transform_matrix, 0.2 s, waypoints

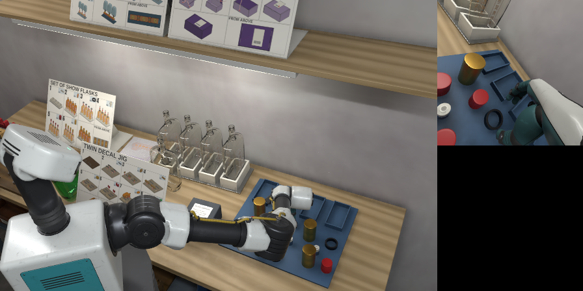R 324 -670 82, 0 0 -100, 97 -26 0, 57, tips 15 11 124, 24 82 125, 7 83 125, -10 40 66, -21 39 59. Base. Camera -670 -276 1328, 75 -11 -65, -21 -97 -8
matrix: 0.255 0.967 0.001 0.324 0.967 -0.255 0.003 -0.670 0.003 0.000 -1.000 0.082; gripper: 0.057; thumb: 0.015 0.011 0.124; index: 0.024 0.082 0.125; middle: 0.007 0.083 0.125; ring: -0.010 0.040 0.066; little: -0.021 0.039 0.059
base: 0.000 0.000 0.000

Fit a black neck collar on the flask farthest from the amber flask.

matrix: 0.255 0.967 0.001 0.324 0.967 -0.255 0.002 -0.669 0.003 0.001 -1.000 0.048; thumb: 0.015 0.010 0.124; index: 0.024 0.083 0.125
